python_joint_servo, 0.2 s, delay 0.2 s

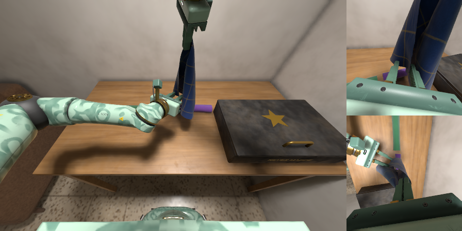R joints 143 8 -119 73 149 -89 157, 580 -42 392, 32 3 -95, 92 23 32, 2. L joints 87 29 -99 117 17 -70 -71, 559 -17 194, 83 -47 -30, -50 -87 0, 28. Torso joints 278. Base. Head 0 50. Camera 168 0 529, 64 0 -77, 0 -100 0
right.servo_j([2.505, 0.147, -2.075, 1.272, 2.594, -1.547, 2.735])
right.gripper.move(0.002)
left.servo_j([1.517, 0.498, -1.732, 2.040, 0.305, -1.228, -1.243])
left.gripper.move(0.028)
torso.move(0.278)
base.move(0.000, 0.000, 0.000)
head.move(-0.001, 0.872)

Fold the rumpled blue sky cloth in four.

right.servo_j([2.505, 0.147, -2.076, 1.272, 2.594, -1.548, 2.736])
right.gripper.move(0.000)
left.servo_j([1.518, 0.498, -1.732, 2.043, 0.308, -1.230, -1.243])
left.gripper.move(0.012)
head.move(-0.004, 0.872)
